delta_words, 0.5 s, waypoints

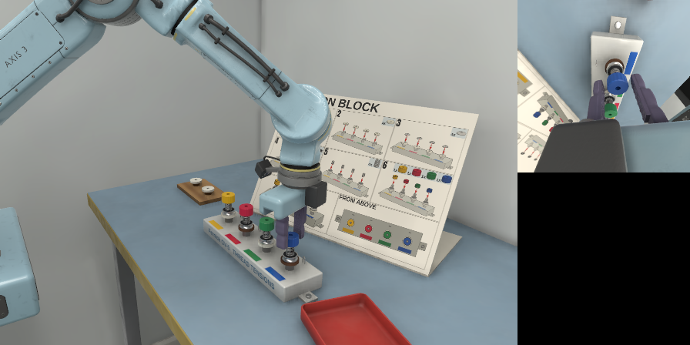R 65 335 642, -1 100 0, -64 0 -77, 36. Camera 427, 0 34 94, 100 0 0

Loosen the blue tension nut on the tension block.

R right 5 near 19 cw 66
